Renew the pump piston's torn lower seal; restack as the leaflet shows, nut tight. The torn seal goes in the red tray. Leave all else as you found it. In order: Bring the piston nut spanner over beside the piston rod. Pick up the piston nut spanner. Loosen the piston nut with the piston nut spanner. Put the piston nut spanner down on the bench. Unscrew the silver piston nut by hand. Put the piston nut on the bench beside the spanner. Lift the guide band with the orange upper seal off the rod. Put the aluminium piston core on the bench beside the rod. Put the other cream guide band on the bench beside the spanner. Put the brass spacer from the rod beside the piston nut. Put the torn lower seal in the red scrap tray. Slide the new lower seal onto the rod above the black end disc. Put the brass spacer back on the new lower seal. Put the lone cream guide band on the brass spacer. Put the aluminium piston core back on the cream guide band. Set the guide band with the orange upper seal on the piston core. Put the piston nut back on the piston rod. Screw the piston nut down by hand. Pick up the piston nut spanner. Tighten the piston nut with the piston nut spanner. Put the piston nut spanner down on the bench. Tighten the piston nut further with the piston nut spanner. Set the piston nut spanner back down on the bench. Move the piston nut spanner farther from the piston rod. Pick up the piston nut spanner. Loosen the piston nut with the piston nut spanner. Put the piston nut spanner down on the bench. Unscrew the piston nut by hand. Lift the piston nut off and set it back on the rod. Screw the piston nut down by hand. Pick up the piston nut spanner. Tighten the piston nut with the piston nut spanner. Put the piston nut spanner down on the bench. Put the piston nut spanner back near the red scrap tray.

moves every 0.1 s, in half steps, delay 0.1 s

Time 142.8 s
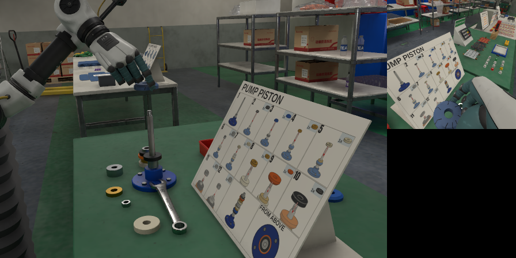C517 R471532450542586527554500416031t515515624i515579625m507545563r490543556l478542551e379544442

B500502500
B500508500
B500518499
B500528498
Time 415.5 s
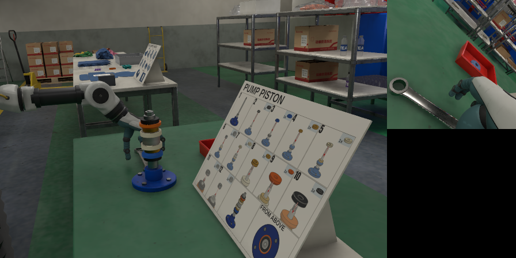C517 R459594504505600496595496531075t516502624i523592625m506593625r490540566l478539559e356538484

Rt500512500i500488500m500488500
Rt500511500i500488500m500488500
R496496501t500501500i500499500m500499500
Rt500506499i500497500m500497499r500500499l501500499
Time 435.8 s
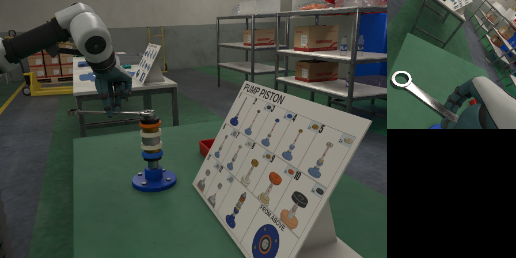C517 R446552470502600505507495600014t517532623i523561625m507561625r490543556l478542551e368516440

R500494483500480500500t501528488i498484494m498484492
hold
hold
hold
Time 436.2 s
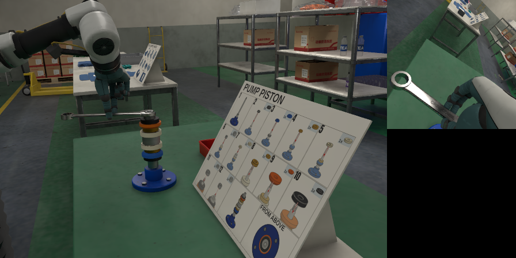C517 R446551466501600505489495599014t516532623i523561625m506561625r490543556l478542551e373513443

R499496503498504501500
R498496507497510499500
R498496511497512499500
R497494510497512499500
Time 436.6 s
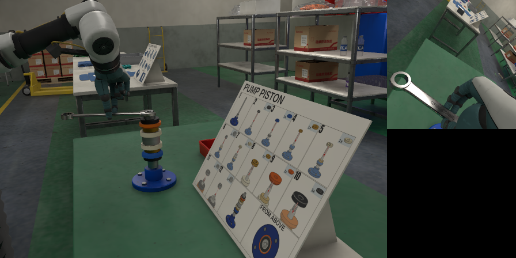C517 R446551467501600504492496600014t516532623i523561625m506561625r490543556l478542551e372514443

R492494507
R487496501500504500500
R487496499
R484496498
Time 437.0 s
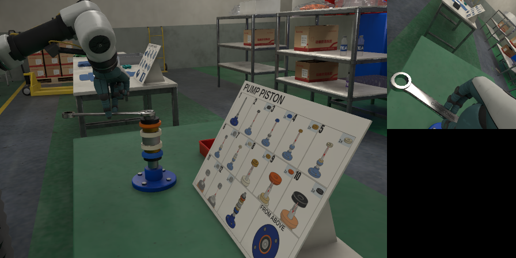C517 R445551468502600503497497600014t515532624i523561625m506561625r490543556l478542551e370515441

hold
hold
hold
hold
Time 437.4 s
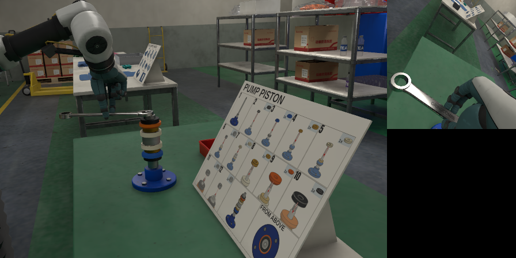C517 R444551467502600504498496600014t515532624i523561625m506561625r490543556l478542551e368515439

R491494499t502527490i499486495m500485493
R486494497
R471494492t501526490i498487495m499486493
R460492490t501526490i498488496m498487494
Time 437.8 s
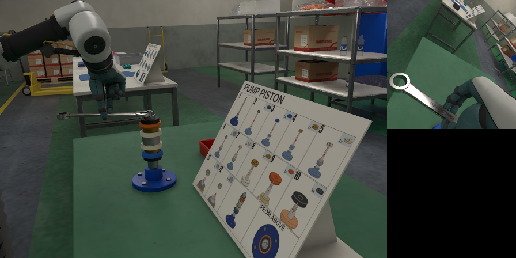C517 R443551467502600504498496600014t515531624i524560625m508560625r490543556l478542551e368515437

R455484490
R465478492t502525490
R479476495
R489482500
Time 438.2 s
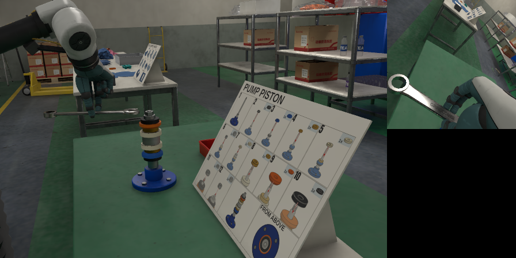C517 R435549465502600504497497600014t515531624i524560625m507561625r490543556l478542551e361513428

R496488501
hold
hold
R501494513500510500500
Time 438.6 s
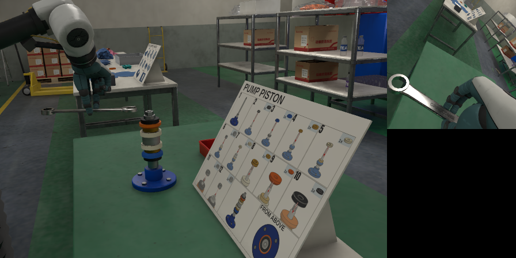C517 R435548465502600504497496600014t515531624i524560625m507561625r490543556l478542551e360512426

R504492526500524500500
R508490548500546500500
R515490567500564500500
R521494582501576497500
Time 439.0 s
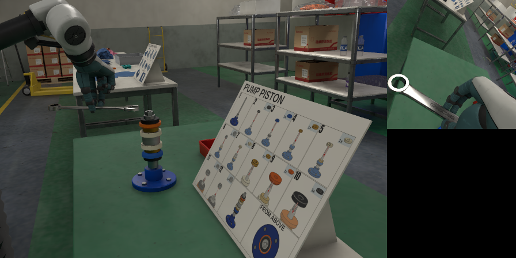C517 R436547471502600503518497598014t515531624i524560625m507561625r490543556l478542551e359513425

R527500592501582497500
R532508593501580497500
R538510591501578497500
R539512573499566498500t503525491
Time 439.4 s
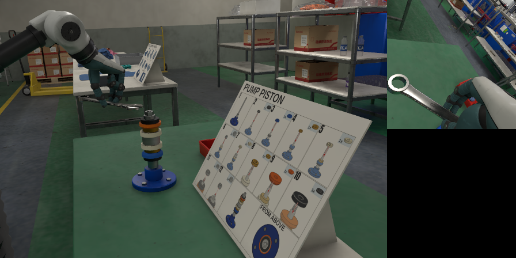C517 R443549489504600503570495571014t515531624i524560625m507561625r490543556l478542551e356531446

R537512552499554498500
R531508524497534499500
R520504503
R510498494
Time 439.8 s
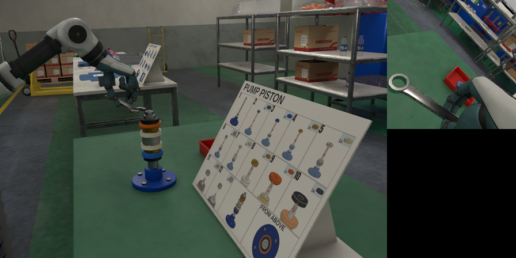C517 R449551496505600501586495551014t515531624i524560625m507560625r490543556l478542551e356536463

R502498495499500498500
hold
hold
hold
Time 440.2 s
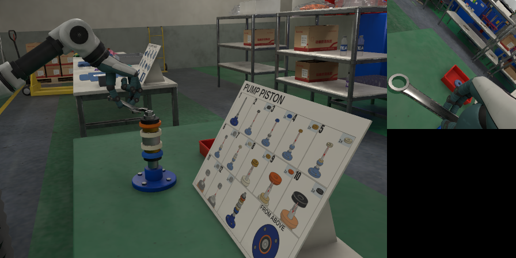C517 R451551495506600501586495551014t515531624i524560625m507560625r490543556l478542551e357536463

hold
R500494500
R501494497
R503494492499498498500
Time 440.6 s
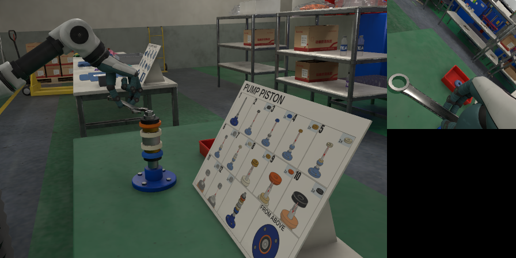C517 R451551495506600501586495551014t515531624i524560625m507560625r490543556l478542551e357536463

R506496489
R510496487
R513496489
R510494492
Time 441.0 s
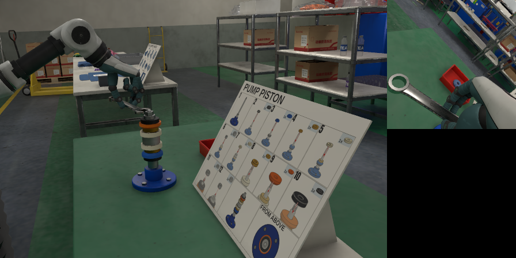C517 R453551493506600500586494552014t515531624i524560625m507560625r490543556l478542551e358535462

R506496493
hold
hold
hold
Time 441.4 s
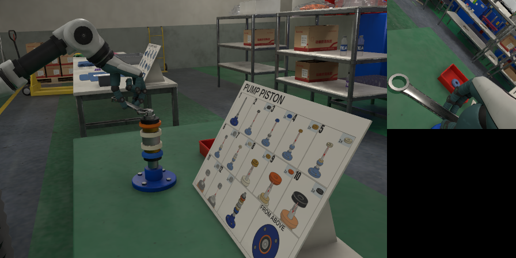C517 R454551491506600501586494551014t515531624i524560625m507560625r490543556l478542551e359534461

R501494497t504528489i497487495m499486493
R506496493499500503500t504529488i497486495m499485493
R508496488500496504500t504530487i498486494m498485492
R505498485500492504500
R489496478501474502500
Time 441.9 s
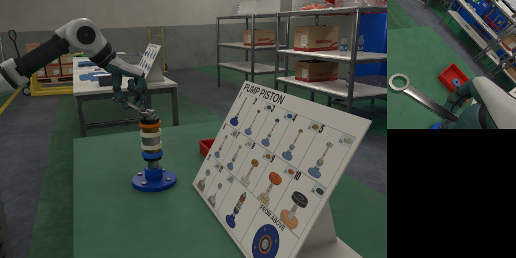C517 R456551490504600500585496553014t515531624i524560625m506560625r490543556l478542551e361533460

R474496472502456499500
R463494461501442497500
R463496454499436498500
R467496448498434501500
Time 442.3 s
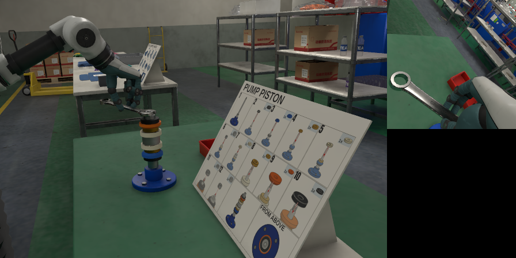C517 R451551485504600502566495575014t517532624i524561625m505561625r490543556l478542551e361529449

R475496447500434500500t502528488i497484494m500484492
R481494445500434500500
R486494443500434500500
R493494443498434501500
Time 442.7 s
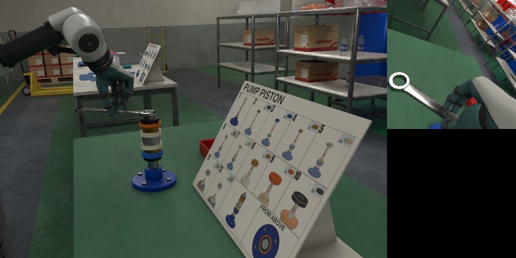C517 R446552475503600504527496596014t517532624i524560625m506561625r490543556l478542551e364521439

R500496444500436500500
R504496455500446500500
R505494468500460500500
R502494484498476501500
